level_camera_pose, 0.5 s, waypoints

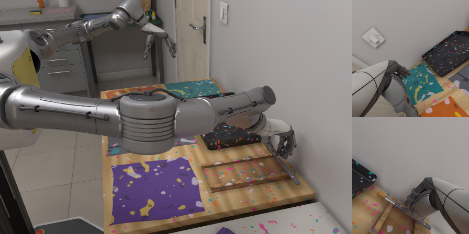R 291 569 766, 20 98 4, 96 -21 20, 2, tips 17 42 135, 25 60 136, 6 59 135, -11 60 131. L -88 420 1284, 0 100 0, -97 0 -22, 104, tips 9 10 133, 25 -112 135, 7 -113 135, -11 -113 131. Base. Camera 1427, -2 49 87, 100 4 0
R573642441520598504596479520002t500500500i500500500m500500500r500500500 L478605571500600500403500478104t500500500i500500500m500500500r500500500 B500500500

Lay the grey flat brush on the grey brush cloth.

R573645442520598504596479520009t500497499i499503500m500504500r500504500
